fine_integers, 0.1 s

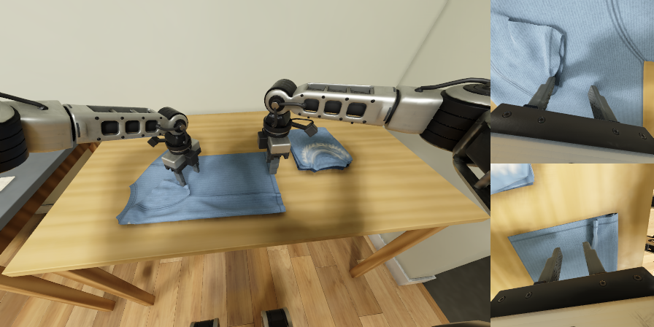R 483 -134 877, 0 0 -100, -100 1 0, 38. L 535 128 804, 0 1 -100, 84 -55 -1, 60. Base. Head -7 45. Camera 121 -10 1252, 71 -9 -70, -12 -99 0
48331,-13378,87744,-22073,22334,-67,3755,53539,12850,80421,-27596,-14881,10,5984,0,0,0,-1219,7793

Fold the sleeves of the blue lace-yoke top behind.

48329,-13380,87745,-22072,22334,-65,3755,54173,12489,80421,-27594,-14893,-23,5984,-23,0,-1,-1221,7793
